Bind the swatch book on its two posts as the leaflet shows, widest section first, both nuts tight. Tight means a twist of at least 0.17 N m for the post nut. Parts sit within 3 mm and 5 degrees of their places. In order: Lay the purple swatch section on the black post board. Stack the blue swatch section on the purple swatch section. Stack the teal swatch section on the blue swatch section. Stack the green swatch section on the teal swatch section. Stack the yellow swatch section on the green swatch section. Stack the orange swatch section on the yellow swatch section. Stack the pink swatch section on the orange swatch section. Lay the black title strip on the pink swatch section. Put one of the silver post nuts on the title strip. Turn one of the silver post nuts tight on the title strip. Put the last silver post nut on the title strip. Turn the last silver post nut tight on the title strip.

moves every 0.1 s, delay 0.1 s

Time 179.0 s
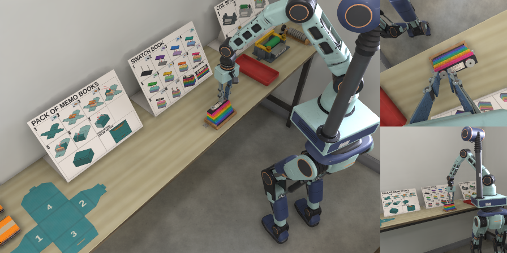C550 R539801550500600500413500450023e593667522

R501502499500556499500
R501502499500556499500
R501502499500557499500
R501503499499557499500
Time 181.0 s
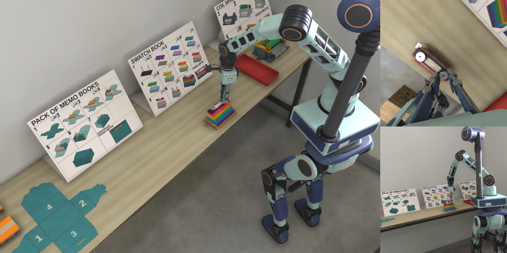C550 R539801550500600500481500598024e585672504

R501502500499513500500e496504494
R501501499499508500500
hold
hold
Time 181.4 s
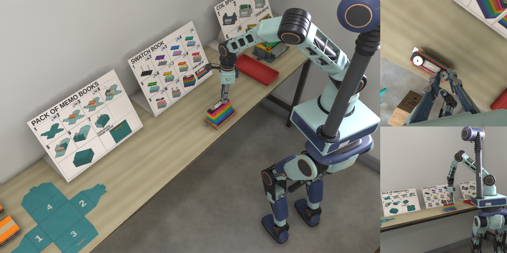C550 R539801551500600501495499600023e584673501

R501501499499500500511
hold
hold
hold
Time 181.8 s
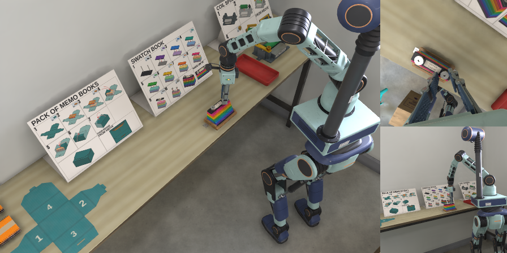C550 R539801550500600500495500600034e584673501

hold
R501499501
R501495501
R500486501
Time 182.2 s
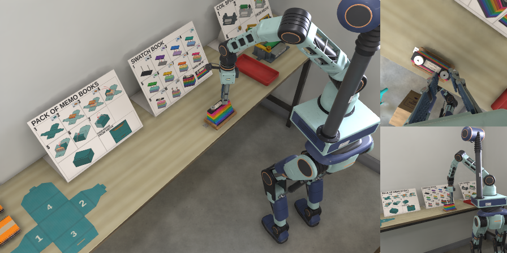C550 R539801550500600500495500600034e584673501

R500477500
R502470499
R506468498
R513470495
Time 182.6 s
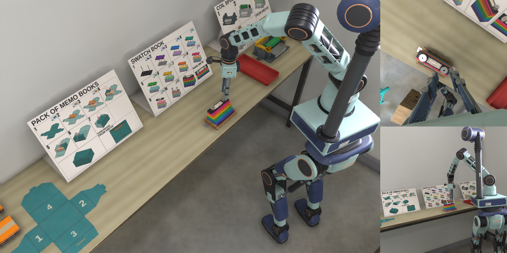C550 R540790550499600500495500600035e589669500

R519476493
R521484492500500499500
R520491492
R514496495
